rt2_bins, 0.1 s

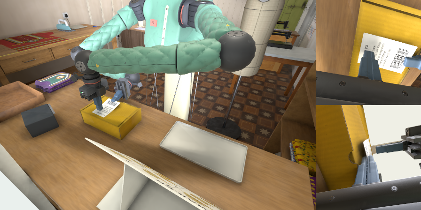R 657 134 937, 92 36 -14, 13 5 99, 0. L 750 154 957, 0 0 -100, -98 -20 0, 0. Base. Camera 1024 727 1390, -62 -52 -59, -65 76 0

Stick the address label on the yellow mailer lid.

0 128 128 128 128 128 128 254 128 128 123 128 128 128 255 128 128 128
